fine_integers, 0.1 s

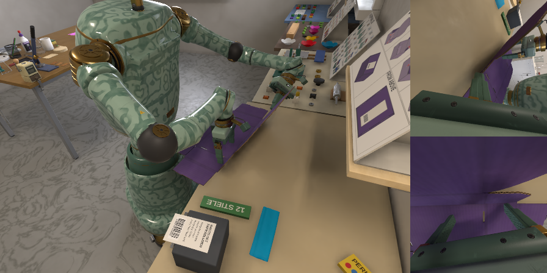R 432 -78 770, 6 0 -100, -1 -100 0, 110. L 547 208 806, -20 -78 -60, -70 -31 64, 0. Base. Camera 653 -686 1360, -35 70 -63, 91 40 -7
43181,-7786,77037,31378,-209,904,11000,54726,20779,80626,19989,-9609,2228,0,0,0,0

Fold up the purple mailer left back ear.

43273,-7279,75185,31377,-209,894,11000,55220,19844,79879,21242,-6749,1538,25,-2,0,0
